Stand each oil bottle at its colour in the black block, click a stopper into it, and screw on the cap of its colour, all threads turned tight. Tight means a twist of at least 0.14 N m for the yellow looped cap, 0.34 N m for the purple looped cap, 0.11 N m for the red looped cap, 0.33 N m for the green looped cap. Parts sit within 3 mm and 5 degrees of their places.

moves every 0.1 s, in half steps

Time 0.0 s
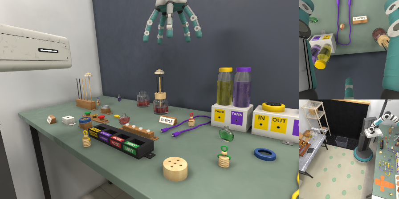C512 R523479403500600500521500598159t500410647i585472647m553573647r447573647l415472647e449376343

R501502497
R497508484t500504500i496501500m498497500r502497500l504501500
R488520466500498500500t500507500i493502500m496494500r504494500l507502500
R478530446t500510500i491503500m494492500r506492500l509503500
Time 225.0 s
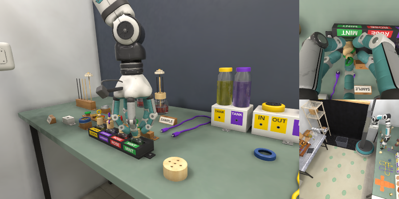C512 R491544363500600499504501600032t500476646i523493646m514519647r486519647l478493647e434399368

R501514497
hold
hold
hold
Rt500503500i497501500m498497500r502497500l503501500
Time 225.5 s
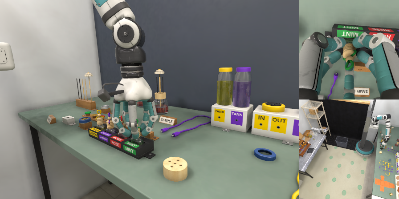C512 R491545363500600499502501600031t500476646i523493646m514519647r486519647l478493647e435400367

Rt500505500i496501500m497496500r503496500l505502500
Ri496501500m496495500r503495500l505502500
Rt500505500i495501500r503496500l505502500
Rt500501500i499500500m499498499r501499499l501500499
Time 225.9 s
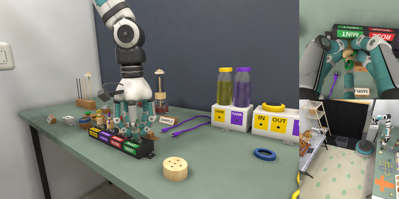C512 R491545363500600499502501600021t500482647i518494647m511515647r489515647l483494647e435400367

Rt500507496i490503495m493491494r506491494l510503494
Rt500513492i482506488m488483487r512483487l519506488
Rt500517489i477508484m485479483r514480484l523508484
Rr514481485l523508485
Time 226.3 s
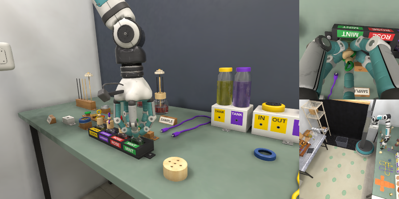C512 R491545363500600499502501600017t500484645i516495645m510513645r491513645l485495645e435400367

Rr514481485
Rm485480484
hold
hold
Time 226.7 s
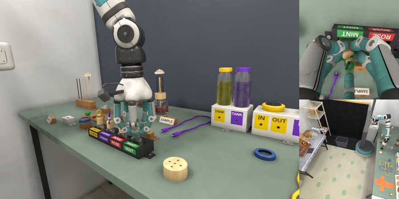C512 R491545363500600499502501600017t500484645i516495645m510513646r491513645l485495645e435400367

R501504497502524499500
R501504497502554499500
R498502496501580502500
R498502496501596502500
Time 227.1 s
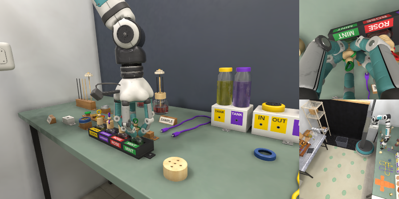C512 R491545363500600500545500589017t500484645i516495645m510513646r491513645l485495645e435400367

R501502497500604500500
R501502497500608500500
R501502497501608502500
R500504496501608502500
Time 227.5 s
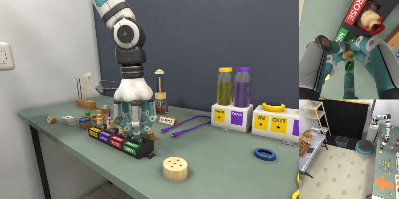C512 R491545363500600500596500530017t500484645i516495645m510513646r491513645l485495645e435400367

R500504496500608500500
R499502498500608500500
R499502498500606500500
R501502497500606500500
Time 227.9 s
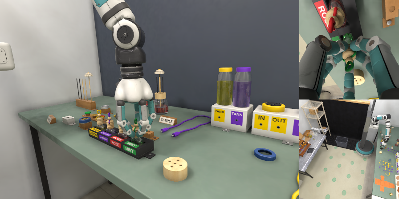C512 R491546363500600500588500452017t500484645i516495645m510513646r491513645l485495645e435400367

R501502497500608500500
R501502497500606500500
R501502497500598500500
R501502497500590500500
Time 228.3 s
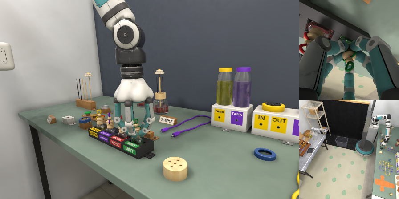C512 R491546363500600500531500405017t500484645i516495645m510513646r491513645l485495645e435400367

R501502497502580499500
R501502497502570499500
R500502496500562500500
R501502497500554500500
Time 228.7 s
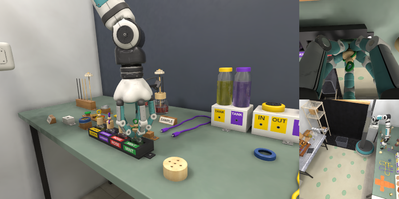C512 R491546363500600500480500402017t500484645i516495645m510513646r491513645l485495645e435400367

R501502497500548500500
R501502497500542500500
R501504497500536500500i479509486m483481484r512479485l523505486
R501504497500532500500
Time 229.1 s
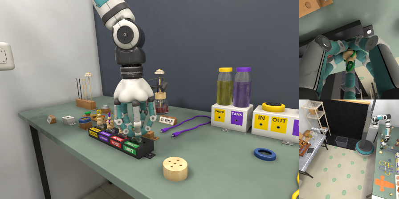C512 R491546363500600500452500412017t500484645i515493645m512512646r493514645l485497645e435400367

R501504497500530500500i480511486m481482484r510479485l523503486
R501504497500528500500
R500504496500524500500i479512485m479483483r509478485l522501485
R500504496500520500500
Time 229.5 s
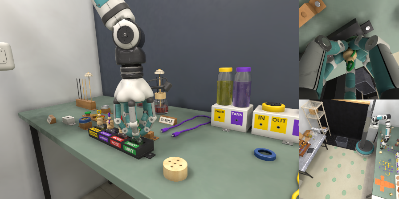C512 R491546363500600499437500422017t500484645i515492645m513511646r494514645l485498645e435400367

R500504496500520500500i480514485m478484483r507477486l523500486
R501504497502520499500
R501504497502520499500
R500504496500522500500i480515484r506476485l523498486
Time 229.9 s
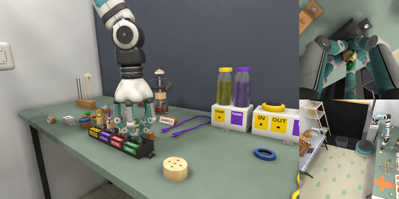C512 R491546363501600500427500432017t500483645i515492645m513511646r494515645l485498645e435400367

R500504496500522500500t501516490i480516485m477485483
R501504497501520502500t501517490i481517485m476485482l524496486
R501504497501518502500
R500504496500516500500t501517490i481518485m475486483r505475485l524495486
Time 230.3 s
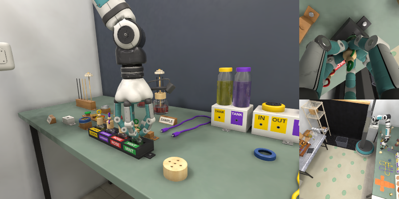C512 R491546363500600500419500441017t500483645i515492645m513511646r494515645l485498645e435400367

hold
R500506496500506500500t501517490i482519485r504474485l525494486
Rt501517490m474487483l525493486
hold
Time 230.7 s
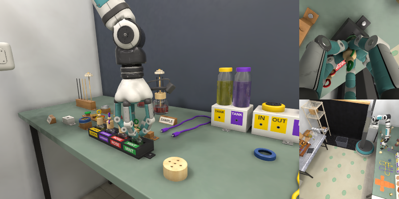C512 R491546363500600500418500443017t500483645i515492645m513511646r494515645l485497645e435400367

R501504497500500500500t501513493i484513489m481487487r506481489l520498489
R501504497500486500500t500505498i495505497m493496497r501493497l507498497
R500506496500470500500t500499500i501500500m500501500r499500500l500499500
R500506496500466500500l499500500
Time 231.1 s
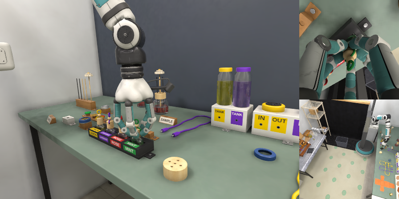C512 R491546363500600500428500431020t500482646i517491646m514512646r493516646l484497645e435400367

R501506497500470500500m500501500r499501500l499500500
R501504497500482500500t500499499i500500499m500500499
Rt500497500i502499500m501502500r499502500l497499500
Rt500493500i507499500m504507500r495506500l492497500
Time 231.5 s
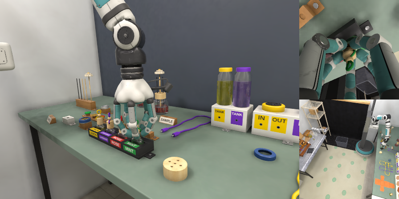C512 R491546363500600499436500424023t500480645i518491645m514513646r492517646l482497646e435400367

Rt500493501i508500501m503508501r494505501l492495501
Rt500496501i505501501m501506500r494504501
R499492498i503501501r496501501l498498501
R499476498l499499500
